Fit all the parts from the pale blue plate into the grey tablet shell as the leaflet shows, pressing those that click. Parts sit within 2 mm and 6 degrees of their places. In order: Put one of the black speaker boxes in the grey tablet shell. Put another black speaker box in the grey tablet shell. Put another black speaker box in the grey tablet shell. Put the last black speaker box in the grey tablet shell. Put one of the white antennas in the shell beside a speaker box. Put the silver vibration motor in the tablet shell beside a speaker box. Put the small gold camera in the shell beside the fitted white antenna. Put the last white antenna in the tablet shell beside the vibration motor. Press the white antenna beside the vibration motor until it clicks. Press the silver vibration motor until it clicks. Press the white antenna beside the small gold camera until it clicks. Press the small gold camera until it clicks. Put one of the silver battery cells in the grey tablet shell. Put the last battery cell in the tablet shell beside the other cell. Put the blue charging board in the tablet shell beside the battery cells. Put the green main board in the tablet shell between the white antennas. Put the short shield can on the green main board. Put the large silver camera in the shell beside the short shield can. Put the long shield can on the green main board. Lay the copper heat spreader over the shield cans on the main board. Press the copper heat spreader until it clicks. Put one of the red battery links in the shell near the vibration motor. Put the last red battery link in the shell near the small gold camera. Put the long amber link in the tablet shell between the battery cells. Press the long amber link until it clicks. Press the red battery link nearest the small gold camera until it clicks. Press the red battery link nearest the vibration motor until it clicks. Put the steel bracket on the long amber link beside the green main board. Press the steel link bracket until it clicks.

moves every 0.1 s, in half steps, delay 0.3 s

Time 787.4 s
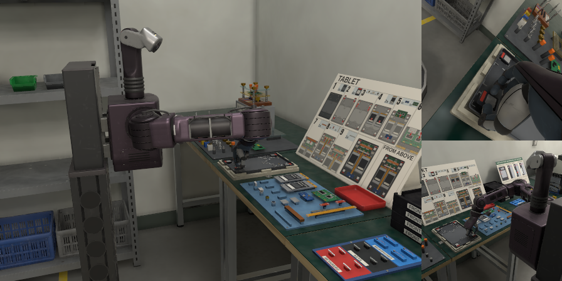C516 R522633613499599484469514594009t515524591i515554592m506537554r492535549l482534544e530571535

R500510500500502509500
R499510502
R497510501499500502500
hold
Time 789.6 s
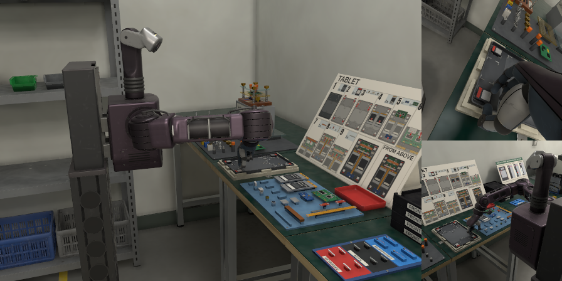C516 R524632609489598486490513599011t515523590i515556592m506537559r492533552l482533547e529569528

R508500480500540496500l501500502
R507498481501538494500
R508500480500540496500
R510500480500540496500
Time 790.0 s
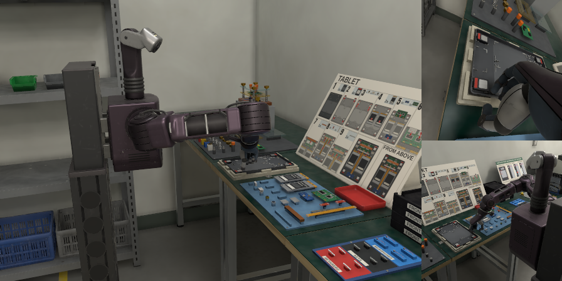C516 R526632605489599490519512598011t515523590i515556592m505537562r492534555l482533549e527564523

R509500482500540496500
R507500481501540494500
R507500481501540494500e498504490
R507498481501540494500
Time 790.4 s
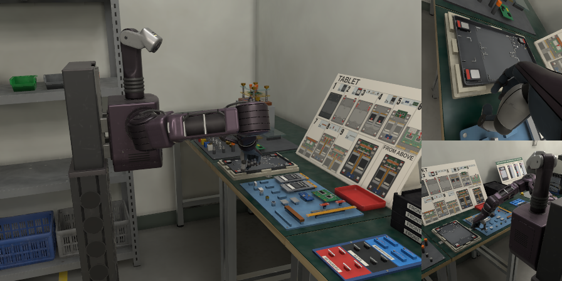C516 R528632601490599493542511590011t515523590i515556592m505537562r492534555l482533550e527563519

R507498481500540496500
R507500481500540496500
R508500480500538496500
R508500480500538496500
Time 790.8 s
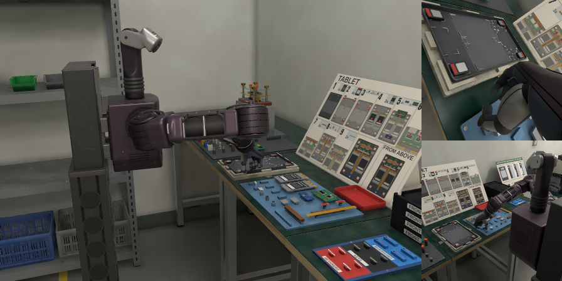C516 R530632597493600496565508575011t515523590i515556592m505537562r492534555l482533550e526565517

R508500480501540494500e501492512
R508500480501540494500e501472516
R507498481498538495500e501462525
R507498481500536496500e500464522
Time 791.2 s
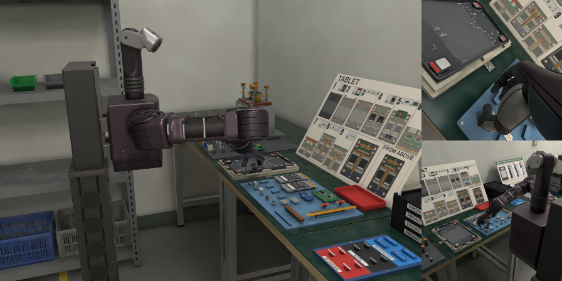C516 R532632592495600499585505552011t515523590i515556592m505537562r492534555l482533550e526567516

R506502485500530496500e500474522
R504508488499520497500e501484516
R501510494498512499500e502494514
hold
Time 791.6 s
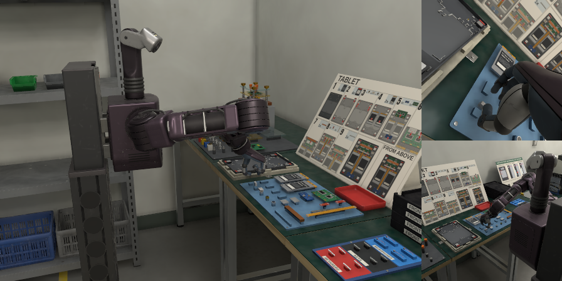C516 R534632588499600500596501527011t515523590i515556592m505537562r492534555l482533550e526561520

hold
hold
R499506502t500501500i500498499e500498504
R499512502t500504499i500495498m500500498r500500498l500500498e501496507
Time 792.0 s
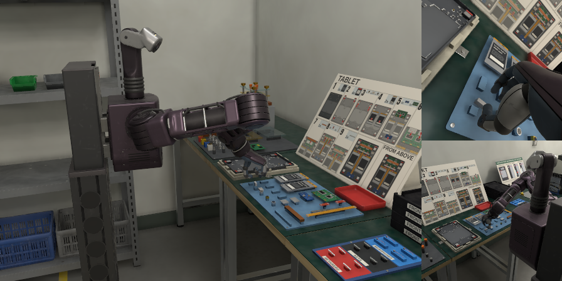C516 R535633586500600500599500516011t515523590i515556592m505537562r492534555l482533550e526559523

R499516502t500501499i500498499m501500500r500500501l500499500e501496512
R499516502t500503499i500497499m500500499r500500499l500500499e502496510
R499514502t500499500i500500501m500500501r500500501l500500501e502502510
R499512502t500502500i500497500m500500499r500500499l500500499
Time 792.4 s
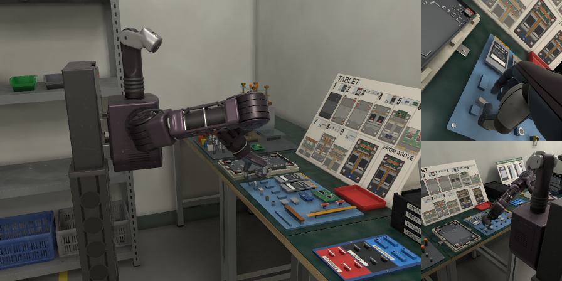C516 R535635586500600500599500516008t515525590i515554591m505537561r492534554l482533549e527558524

Rt500501501i500500501m500500501r500500501l500500501
Rt500501500i500498499
R499500502t500499500i500501500
Rt499500500
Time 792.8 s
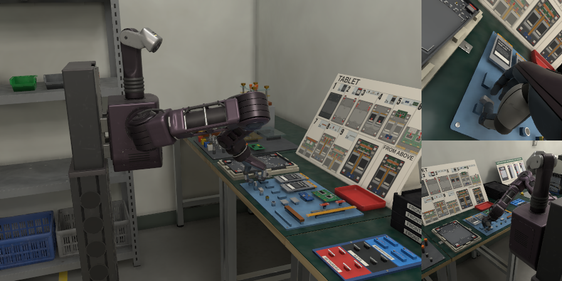C516 R536638586500600500599500517006t515526590i515552591m505536561r492534555l482533549e527559526

Rt500500501
hold
Rt500504500i500496500
Rt500505500
Ri501495501
Rt500503500i501495500
Rt500502500i501495500
